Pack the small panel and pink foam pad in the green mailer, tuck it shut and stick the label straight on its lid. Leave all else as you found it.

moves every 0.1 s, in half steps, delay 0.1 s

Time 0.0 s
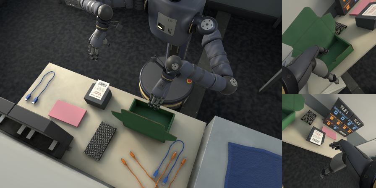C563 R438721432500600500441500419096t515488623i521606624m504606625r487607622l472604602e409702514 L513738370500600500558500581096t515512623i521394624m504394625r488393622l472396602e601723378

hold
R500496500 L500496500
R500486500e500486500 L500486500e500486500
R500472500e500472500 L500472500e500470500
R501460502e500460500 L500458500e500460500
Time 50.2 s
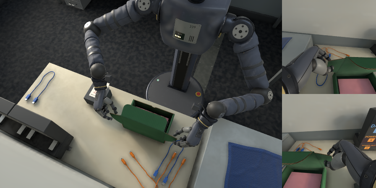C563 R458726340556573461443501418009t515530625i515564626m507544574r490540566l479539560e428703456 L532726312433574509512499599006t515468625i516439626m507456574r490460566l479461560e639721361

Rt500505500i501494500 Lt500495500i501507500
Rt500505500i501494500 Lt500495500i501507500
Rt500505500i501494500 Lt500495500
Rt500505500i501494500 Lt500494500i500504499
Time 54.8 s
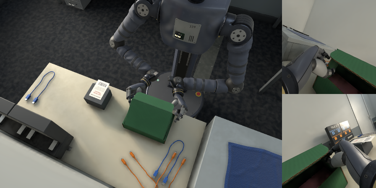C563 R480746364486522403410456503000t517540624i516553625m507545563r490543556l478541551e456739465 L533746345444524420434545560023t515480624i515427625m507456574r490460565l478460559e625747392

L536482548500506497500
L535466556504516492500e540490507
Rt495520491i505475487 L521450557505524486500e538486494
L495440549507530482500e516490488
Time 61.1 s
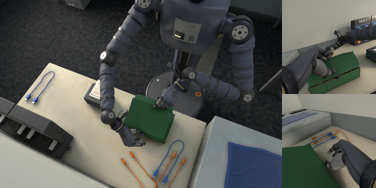C563 R495757319569571514520500402013t515528624i515568625m506543574r490540566l478539559e452712413 L511734359438576480534549580023t516480624i515428625m507456574r490459566l478461560e628736372

Rt500497501 L502516496462500519500t499499500i500500501
Rt501496501 L498516491465500517500
Rt501495501 L495520484468500514500
L496528485470500513500
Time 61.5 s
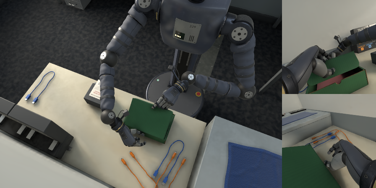C563 R495757319569571514520500402013t514528624i515568625m506543574r490540566l478539559e452712413 L510737357430561463528571564023t516479624i515427626m507456574r490459566l478461560e632739378

Rt501494501 L500538493472500513500t498499500
L503544500482500509500t498499500e494516525
Rt502492501 L503544500491502504500e492512513
R504506499502500499500 L502532496r500500501l501500500e489508506
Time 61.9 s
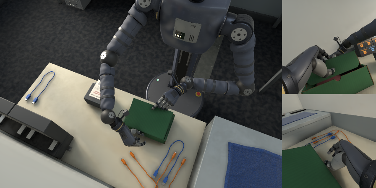C563 R495757319569571514520500402012t513529624i515568625m506543574r490540566l478539559e452712413 L511742358427550454523582553023t516480625i515428626m507456574r490460565l479461559e634741384

Rt503491501
Rt504490501
Lt498498499l500501501
Rt504490501
Rt505489501 L501510494513500498500t498497499r499500502
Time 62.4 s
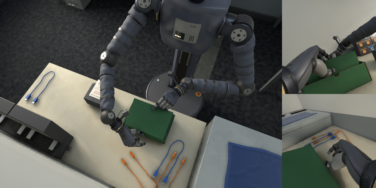C563 R495757319569571514520500402013t513528624i515568625m506543574r490540566l478539559e453712413 L511744358427550454523582553024t515481624i515428626m507456574r490460565l479461559e634741384

L504512502527500489500
R505504504t505489501 L505512506535502486500
Rt505489501 L506512508535502486500t500499500
Rt505490502 L505510506535502486500t501501501l500499500e479494476
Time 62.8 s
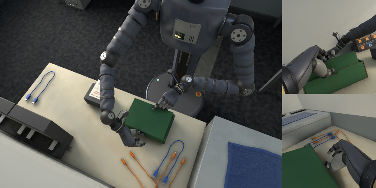C563 R495757319569571514520500402016t515525624i515568625m506543574r490540566l478539559e452712413 L512746360431563464529569567022t513478624i515427626m507456574r490460566l479462560e634741383

L504510505536502485500i500500499e474492469
Rt504494501 L502516503536502485500e474494472
Rt503497500 L505524504535500486500t501500500r501500500e473496478
Rt502498500 L505528504526500488500i500501500e476500485
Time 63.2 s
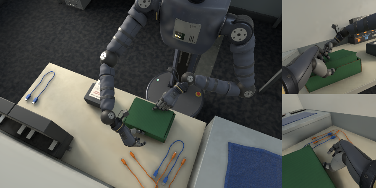C563 R495757319569571514520500402021t517520625i515568625m506543574r490540566l478539559e452712413 L512748361438577483535546581023t514479625i515426625m507456574r489460567l479461560e632739378

Rt502499500 L504530502520500490500i500502500r500500499
Rt501500500 L503522500i500503500
Rt501501500 L503510500504500499500i500504500
Rt500502500
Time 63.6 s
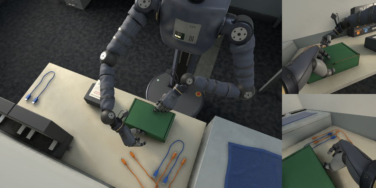C563 R495757319569571515520500402020t517521625i515568625m506543574r490540566l478539559e452712413 L513753362442581492537535586024t515479625i515425625m507456574r490460566l479461560e631738377

Rt500502500 Li500505500
R502500499t499501500 Lt500497500
R497484492t499506499i500496499m500500499r500500499l500501499 L503488498502500499500t500495500i500506500
R492462486497502502500t498502500i499501501m500500501r500499500l501500500 L505468494504500499500t500495500i500507500
R484450492490508503500i500502501 L511460472510500497500t500495500i500506500
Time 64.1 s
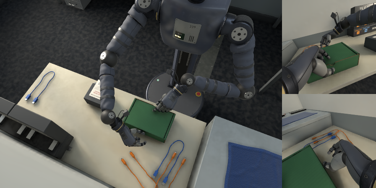C563 R494755319569571514520500402015t516525624i515567625m506543574r490540566l478539559e452711413 L513751362443582493537533587018t515476625i515429626m507456574r490460566l479461560e631738376

R476450511482514506500m500500501l500500501e445488557 L520466447516500495500t500497499i500504499l500500499
R462458542470522510500e422492602 L527470429522502493500t500490497i501511497m500500498r500500498l500500498
R449464572461528512500r500501500 L531470421524502492500t500498499i500504499m499500500r500500499l500500499
R442476595458530512500 L531470421526502491500t501494499i501507499m500500499r500500499l500500499
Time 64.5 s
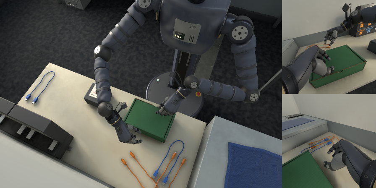C563 R487745323565575493508484402017t515524625i516570626m506543575r490540566l478539560e437708431 L517744351446584504539520590006t515468623i516438624m507456573r490460565l478461559e634728365

R440484603460528513500 L530472424526500491500t501490498i501510497m500500497r500500497l501500497e504442449
R446492607462526513500 L528476431522500493500t501489497i502511496
R450496603467522513500 L523482445519500495500t499507502i499492502m500500502r500500502l500500502
R465500579477516510500 L514490469i498488504m500500502r500500502l500501502
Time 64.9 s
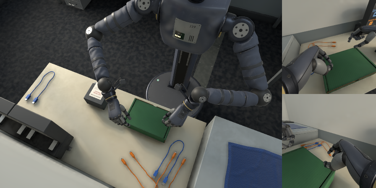C563 R473741343554574459492456411017t515524625i516570626m506543575r490540566l478539560e428704462 L523738336451585519540503592000t516460621i517447621m506456570r490460563l479461556e638717357

R478502554487512510500 Lm500500502r500500502l500500502
R489502538493508508500e501492554 Lm500500501r500500501l500500501
R495500536495508506500e513514560
R495500536495508506500e519522561 Lt500501500
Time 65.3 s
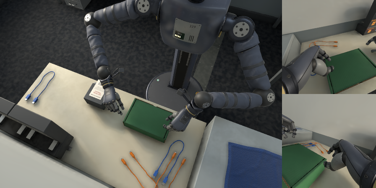C563 R465742355545572448488447416017t515524625i516570626m506543575r490540566l478539560e428703476 L524737334452585521540500592010t515471624i515435626m507456573r490460565l478461559e638716357

R496500538495508506500e523522560 L503502500
R493498538496510508500e526522561
R491498537499512508500e529518561
R491498537499510508500e522504556
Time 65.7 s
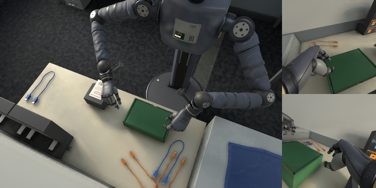C563 R461742363538573443485443419017t515524625i516570626m506543575r490540566l478539560e435711489 L524737334452585521540500592011t515472624i515435626m507456574r490460566l478461559e638716357

R486498538500510510500e516488551
R484498545501512512500e525494559
R479494559501516514500
R476496571503520518500
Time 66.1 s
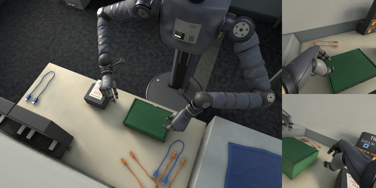C563 R456742373527575440483442420017t515524625i516570626m506543575r490540566l478539560e444714502 L524737334452585521540500592011t515472624i515435626m507456574r490460566l478461559e638716357

R470492583507526522500
R466490597509532526500
R465490602509536526500
R468490600508536527500
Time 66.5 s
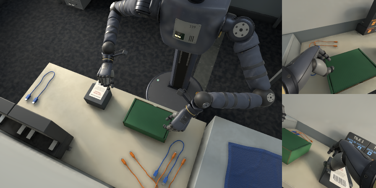C563 R447740392502580441475443422017t515524625i516570626m506543575r490540566l478539560e467719520 L524737334452585521540500592011t515472624i515435626m507456574r490460566l478461559e638716357

R473490583505530524500
R482494562505522516500
R489498536503514510500
hold
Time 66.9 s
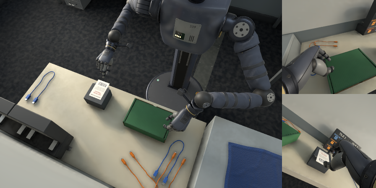C563 R441738409479581446468442425017t515524625i516570626m506543575r490540566l478539560e486719528 L524737334452585521540500592011t515472624i515435626m507456574r490460566l478461559e638716357

hold
R502502496
hold
hold
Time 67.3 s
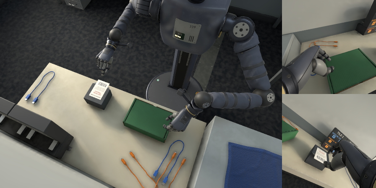C563 R440738410477581446468441426017t515524625i516570626m506543575r490540566l478539560e486720528 L524737334452585521540500592011t515472624i515435626m507456574r490460566l478461559e638716357

hold
R502500496
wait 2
R503506498498500501500t500502500i499497500
R501520494485500507500t500505499i500495499m500500499r500500499l501500499
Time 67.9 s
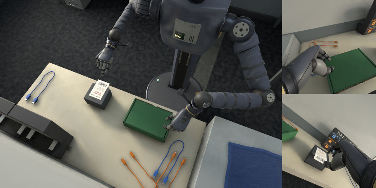C563 R440738409477581446468441426017t515524625i516570626m506543575r490540566l478539560e486720528 L524737334452585521540500592011t515472624i515435626m507456574r490460566l478461559e638716357

R498538491472500513500t501509498i501490498m500500497r500500498l501500498
R496550491463500518500t500501500i500499500m500501500r500499500l501500500
R497552490461500517500m500500501r500500501l500500501
R493548485465500514500l500500501
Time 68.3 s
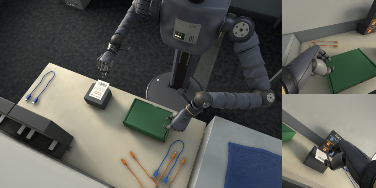C563 R439745407470565430475424440009t515530624i516564625m506544573r490540566l479539559e491723527 L524737334452585521540500592011t515472624i515435626m507456574r490460566l478461559e638716357

R492538476471498512500
R490524470483498508500
R490512470
R494504479
